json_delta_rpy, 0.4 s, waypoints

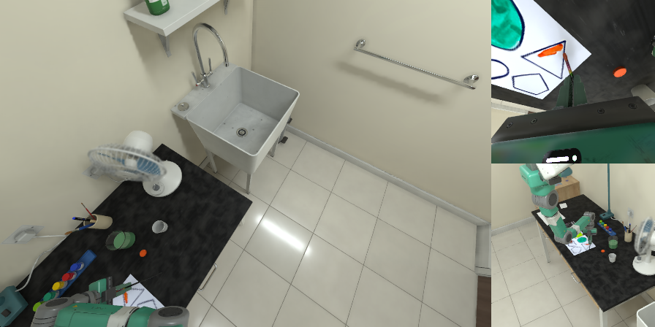R -158 341 54, 26 -18 -95, 59 81 0, 5. Base. Camera 251 33 868, 36 23 -91, 55 -84 0

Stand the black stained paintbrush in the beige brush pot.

{"arm": {"position": {"x": 67.5, "y": 107.9, "z": 98.1}, "rotation": {"roll": 10.2, "pitch": 14.4, "yaw": -3.2}, "grip": 0.00}, "base": {"forward": -0.1, "left": 0.0, "turn_left": 0.0}}
